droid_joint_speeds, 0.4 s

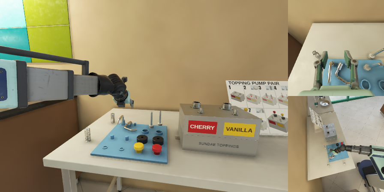R joints -65 84 80 66 39 -38 131, 295 735 912, -4 83 -56, 100 6 1, 50. Torso joints 612. Base. Camera 507 38 1100, -16 97 -19, 99 16 1

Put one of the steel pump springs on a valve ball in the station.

[-0.24, -0.08, -0.004, -0.003, -0.01, 0.12, 0.01, 0.48, 0.000, 0.000, 0.000, 0.000]
